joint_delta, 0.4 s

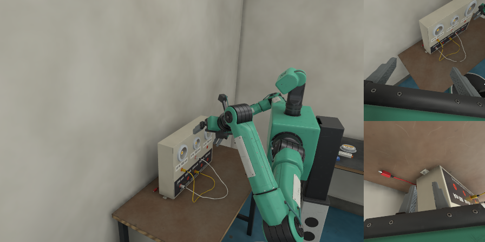R joints 33 86 -64 100 108 -34 -46, 504 -505 113, 40 37 -84, -67 74 0, 32. L joints 14 81 42 123 -61 90 -18, 387 385 615, 56 -54 -63, -81 -54 -25, 110. Torso joints 741. Camera 206 1312 1048, 28 -88 -38, -95 -31 1

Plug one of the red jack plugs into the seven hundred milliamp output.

R548377510273566388321500 L500498501501499501500500
